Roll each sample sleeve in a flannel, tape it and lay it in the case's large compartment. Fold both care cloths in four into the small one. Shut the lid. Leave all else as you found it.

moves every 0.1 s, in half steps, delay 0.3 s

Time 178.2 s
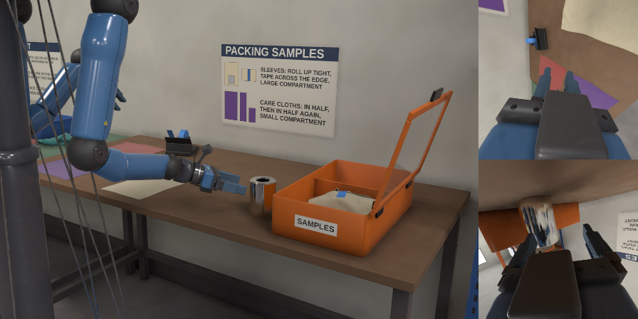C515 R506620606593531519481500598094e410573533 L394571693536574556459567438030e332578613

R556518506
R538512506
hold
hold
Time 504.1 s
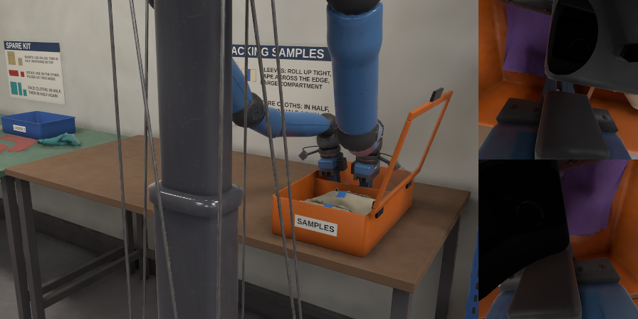C515 R601632603502600506556494583014e571558525 L581631617517598499446508416013e508554572

R498498498496500502500 L498500498496500502500
R498500496496500502500 L498498496498500502505
R496500494496500502500 L496500494496500504500
R495500492496500502500 L494500494
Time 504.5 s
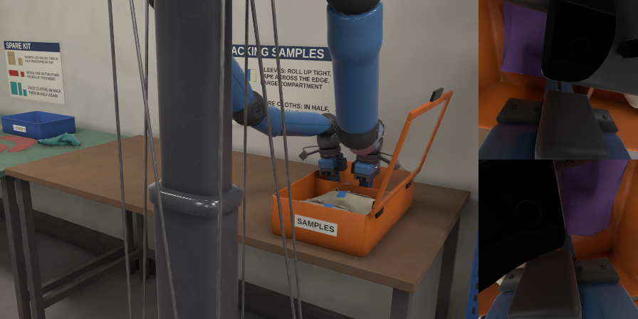C515 R601632602500600504556496583013e572558527 L581632616516599496446505416009e509553573

R494500494496500502500 L496500494496500502500
R496498494498500502500 L496500494496500502500
R498492496498500502500 L498490498
R500482498 L498482498
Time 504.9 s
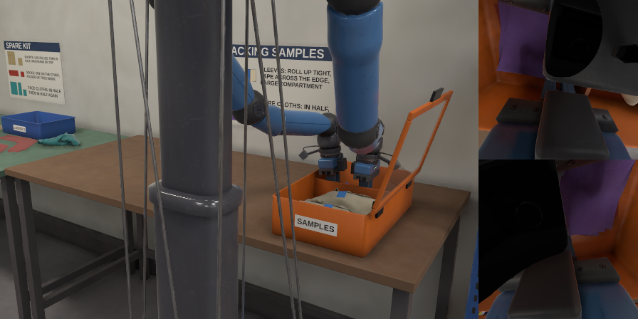C515 R600632601499600501556500583014e572557527 L580632615514599493445502416014e509552573

R500470500 L498470500
R500458500502500500506 L500458500500500500505
R504438506504500498500 L506438506504500498500
R509420513506500494511 L509420513508500497510
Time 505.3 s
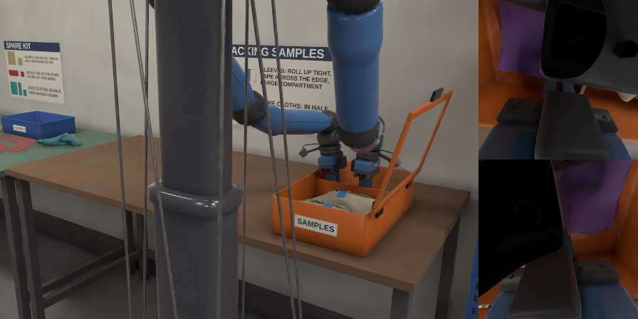C515 R600629601498600500556501583014e572557527 L579629614514599492445501416014e509553573

R511410519508500493500 L511410517508500495500
R511412521508500495507 L511412519508500495516
R505424522508500495500 L505424520508500495500
R497440522508500495506 L497440522508500495506
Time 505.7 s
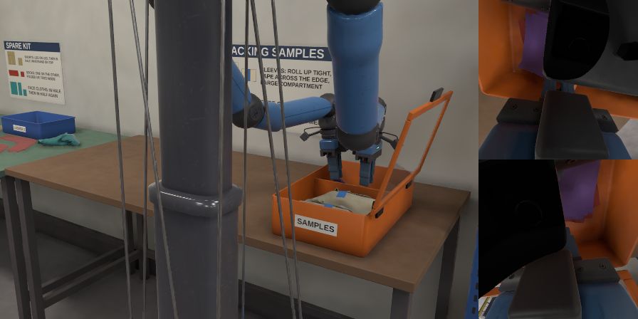C515 R601614603501600504556496583025e572558526 L581614616516599496446505416017e507554571

R483454523508500495500 L484454525508500495500
R476464525506500496500 L476464525506500496500
R485480515 L483480515504500498500
hold
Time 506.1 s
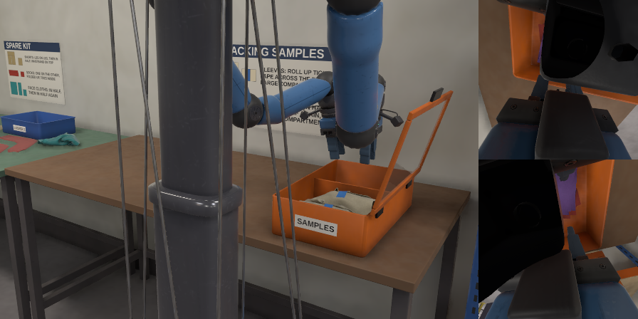C515 R601598607505599511556488582036e572557528 L581598621520598503446514417036e507554572

R500500500
hold
hold
hold
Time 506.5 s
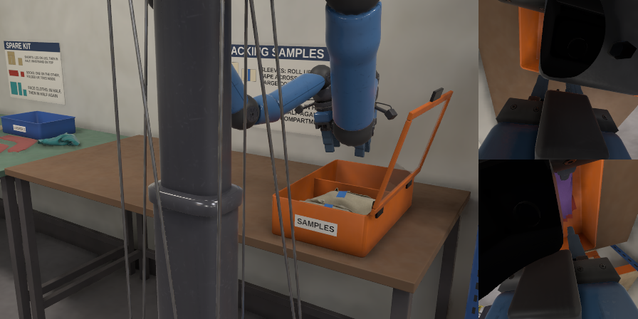C515 R598595610506599513556486582036e570556529 L578595624522597505446516417036e505555572

B497500500
B488501500
B475503499
R496494494502500498500 B462505499
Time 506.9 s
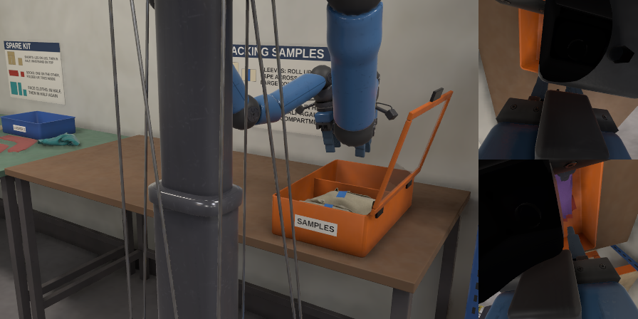C515 R598595610506599513556486582036e570556529 L578595624521598505446516417036e505555572

B452506499
B445506499
B441507499
B439507499
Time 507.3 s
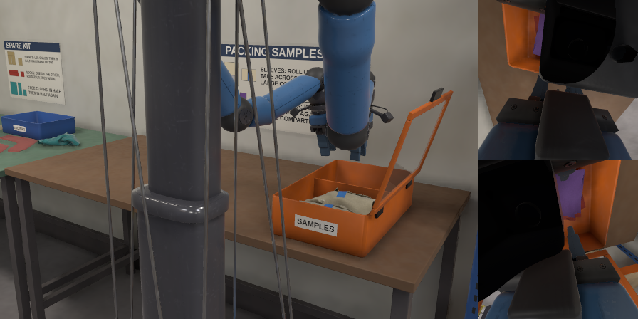C515 R592596601506599512556486582036e564556521 L572596615521598505446516417036e499555565

B441507499
B446506499
B454505499
B463504499
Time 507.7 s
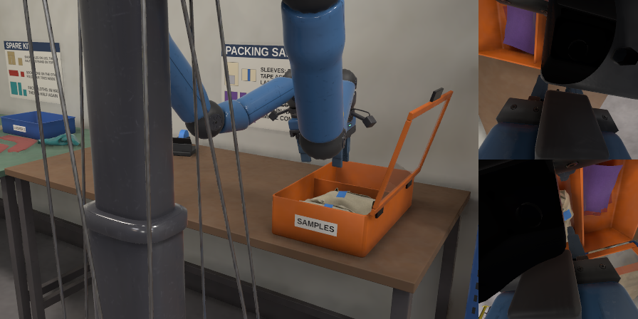C515 R573594579507599513556485581036e547556501 L554595593522597505446516418036e482555544

B474503500
B486502500
hold
hold
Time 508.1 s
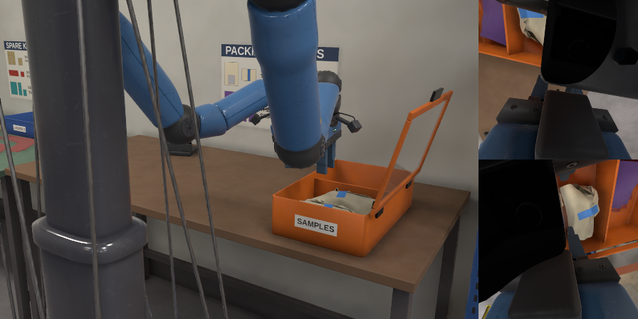C515 R561594563507599514556485581036e534557484 L541594577522597506446517418036e469555528

hold
hold
hold
hold
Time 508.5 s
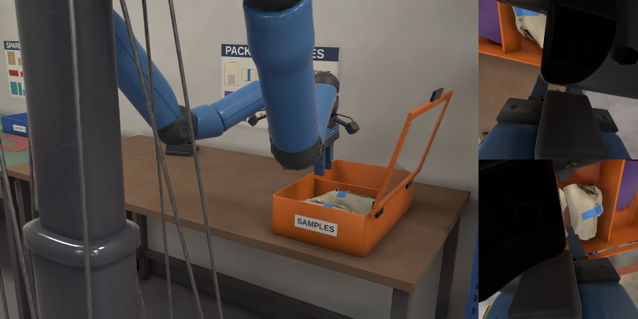C515 R560595563507599513556485581036e531557481 L540595577522598505446516418036e466555525

R495486480510512499500 L488496503504500498500 B500500500
R496478466520522499503 L479498513508500499500
R499478458522526501500 L477500515508498499500
R499476458522526501504 L477498513508498497497
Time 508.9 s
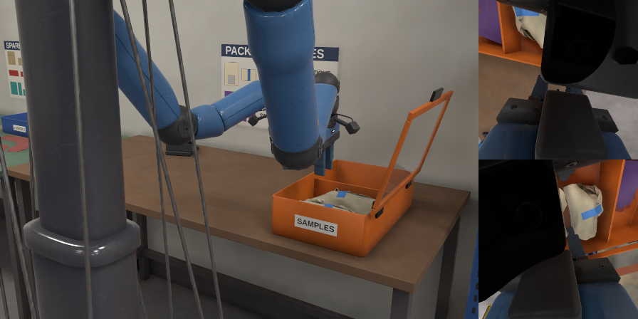C515 R560594562507599514557484580036e531556482 L540594576522597506446517418036e466555525

R499474456524526500500 L475496510508500497500
R499472456522526499500 L475496512508500497500
R501472458522526501500 L473496512508498497500
R502474462522526501500 L475498512510498499500
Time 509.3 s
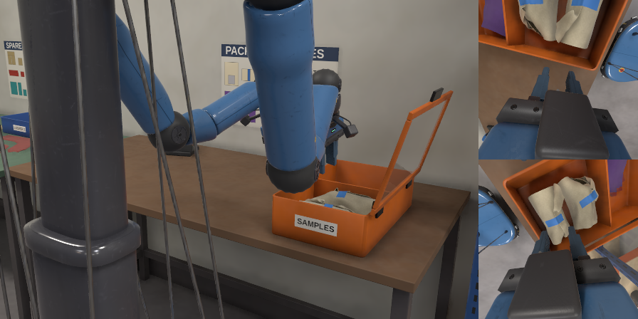C515 R560589553511595529572472564040e528564469 L535594580524596512447523419036e462558524

R504476462522526499500 L477500513510498499500
R508474462522526499504 L477498513508500497497
R510474463522526499500 L475496512508500497500
R510474463522526499505 L475496512508498499500
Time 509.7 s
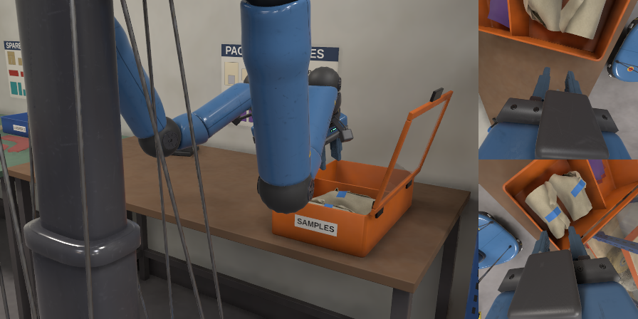C515 R560582544518589543583463542040e524569455 L529594582525595519448530420033e457561521

R512474465524526500500 L475498512508498499500
R514474467524526500506 L477496513508500497500
R516474469522526501500 L475498512508500497500
R518474469522526501500 L475498514508498497497
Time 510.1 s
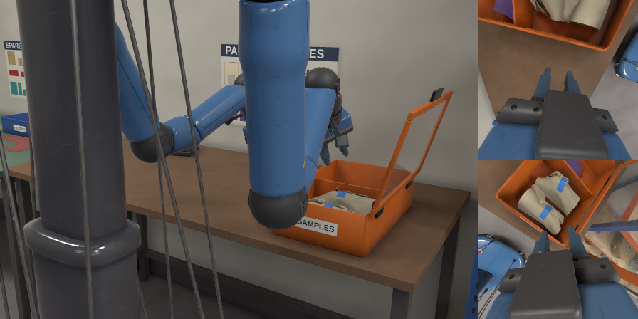C515 R562577535528580553589457517045e519571443 L524593585527593525449536422030e453564519

R518476471522520505500 L477498513510498499500
R518476471523516511500 L475496512510498499500
R520476471523514515500 L475496512508498497500
R518476471523512515500 L475498512508500497500
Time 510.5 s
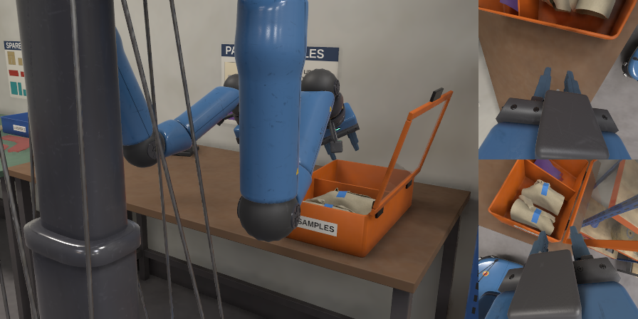C515 R566571528539570560590458492046e515572433 L519593588529590531451542424030e449566517

R520474471523514515500 L477498513508500497500
R522474469523514513503 L475498512508498499497
R522476469523514513500 L475496512508498499500
R522476471523514515500 L475496512508500497500
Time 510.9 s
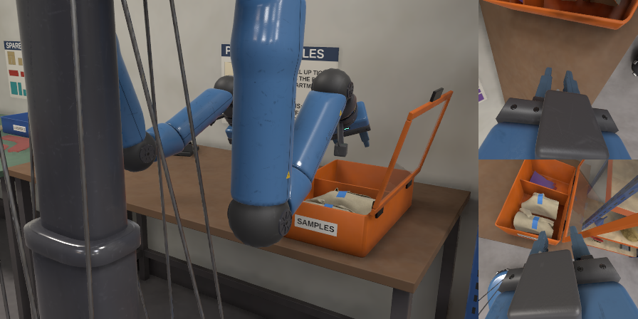C515 R570566522537563568593471476046e511571427 L513592591531587537452548427027e444567514

R526476472523514515500 L475496512508500497500
R526478472523512513500 L477498513510498497500
R528476472523512513500 L477498513510498499500
R530474472523514515500 L475496512508498499497
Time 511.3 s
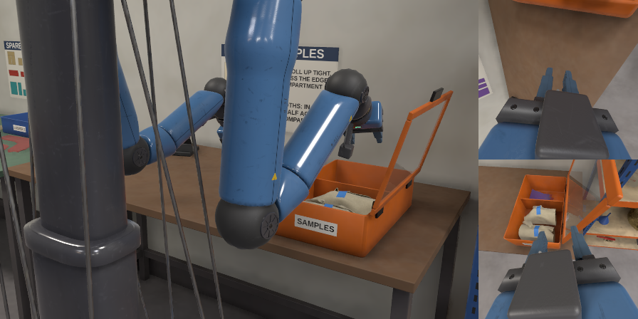C515 R575560515538555574592488462049e506571424 L508591594533584543454554429024e441569511

R532476472523514515500 L475496512508498497500
R532478474523514515500 L475496512508500497500
R534478474523514515500 L475496512508500497500
R534478476521512513500 L477498511508498499500
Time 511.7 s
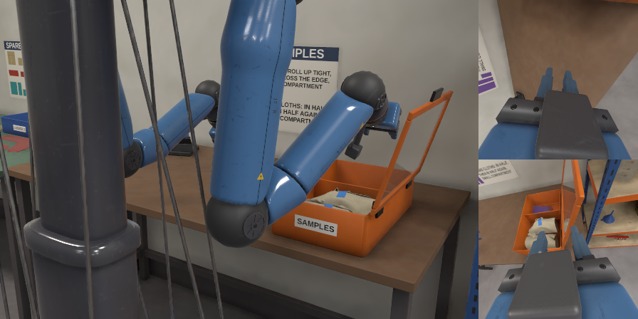C515 R582554509540545580588506452049e502570425 L502591597534580549456559433024e437570508

R521486485514508507500 L486498507
L496498502502500500500
hold
hold
